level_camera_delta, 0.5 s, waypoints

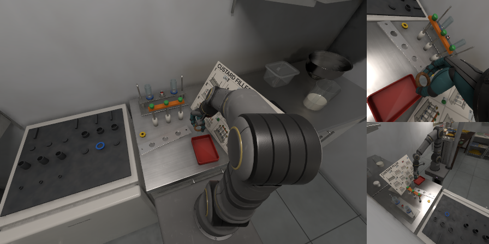R 66 550 413, 13 97 -19, -55 22 80, 36, tips 13 12 104, 21 60 105, 6 61 105. Base. Head -19 52. Camera 690, 0 78 62, 100 0 0

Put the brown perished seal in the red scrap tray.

R532573460495495497486t501507500i499496499m500498499 B500500500
